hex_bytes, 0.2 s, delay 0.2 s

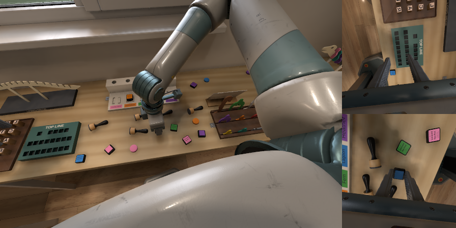R -55 519 246, 1 100 1, 23 0 -97, 32. L -510 362 152, 1 100 0, -19 0 98, 50. Base. Camera 548, 0 85 53, 100 0 0

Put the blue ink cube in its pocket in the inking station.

84D5B27B880C808838C8A8008008008008008009BD800800800
